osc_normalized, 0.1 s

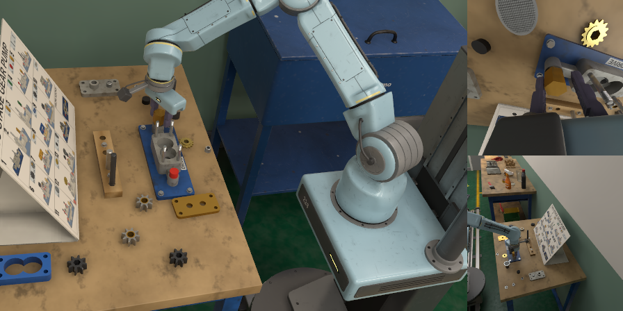R 512 -318 64, 1 0 -100, -50 87 0, 38. Camera 821 788 1071, -32 -65 -69, -94 28 17

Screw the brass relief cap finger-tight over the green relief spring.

[0.010, -0.003, 0.000, 0.000, 0.000, 0.090, -0.05]
